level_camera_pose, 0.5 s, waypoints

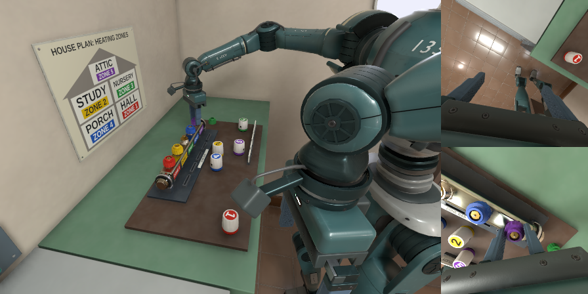R -101 416 845, 0 100 0, -53 1 85, 36. L 106 285 175, 0 100 0, -7 0 100, 110. Base. Camera 520, 0 54 84, 100 0 0
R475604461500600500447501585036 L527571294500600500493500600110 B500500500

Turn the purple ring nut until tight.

R475604461500600500447501585046
